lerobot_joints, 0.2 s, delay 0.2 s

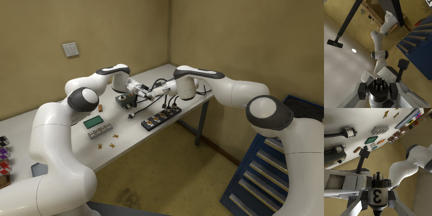R joints 1 62 54 70 40 47 -71, 668 199 1043, -23 95 -23, -85 -7 52, 31. L joints -26 67 42 59 38 121 -71, 659 215 1026, -70 -71 7, 49 -55 -68, 39. Camera -78 13 1528, 78 12 -61, 15 -99 0
{"right_j1.pos": 1.0, "right_j2.pos": 61.5, "right_j3.pos": 54.4, "right_j4.pos": 70.2, "right_j5.pos": 39.9, "right_j6.pos": 46.9, "right_j7.pos": -70.5, "right_grip.pos": 39, "left_j1.pos": -25.9, "left_j2.pos": 67.4, "left_j3.pos": 42.2, "left_j4.pos": 58.6, "left_j5.pos": 38.4, "left_j6.pos": 121.2, "left_j7.pos": -71.0, "left_grip.pos": 49}

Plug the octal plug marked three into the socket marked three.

{"right_j1.pos": 1.1, "right_j2.pos": 62.1, "right_j3.pos": 54.6, "right_j4.pos": 69.1, "right_j5.pos": 39.4, "right_j6.pos": 48.3, "right_j7.pos": -71.3, "right_grip.pos": 0, "left_j1.pos": -25.3, "left_j2.pos": 69.1, "left_j3.pos": 42.6, "left_j4.pos": 56.7, "left_j5.pos": 38.7, "left_j6.pos": 123.1, "left_j7.pos": -70.5, "left_grip.pos": 0}
